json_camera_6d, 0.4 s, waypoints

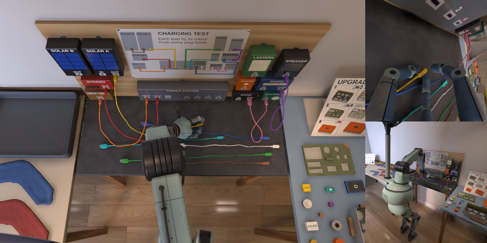R 73 9 1162, 69 -18 70, 70 43 -58, 26, tips 0 -21 147, 18 10 146, -18 11 146. Base. Camera 1877, 1 -35 -94
{"arm": {"position": [0.073, 0.009, 1.162], "rotation": [0.197, -0.887, -0.419, 0.697, 0.427, -0.576], "gripper": 0.026, "thumb": [0.000, -0.021, 0.147], "index": [0.018, 0.010, 0.146], "middle": [-0.018, 0.011, 0.146]}, "base": [0.000, 0.000, 0.000]}

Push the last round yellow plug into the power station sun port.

{"arm": {"position": [0.075, 0.012, 1.171], "rotation": [0.197, -0.887, -0.418, 0.697, 0.427, -0.576], "gripper": 0.016, "thumb": [0.000, -0.016, 0.144], "index": [0.012, 0.007, 0.144], "middle": [-0.012, 0.006, 0.144]}, "base": [0.000, 0.000, 0.000]}
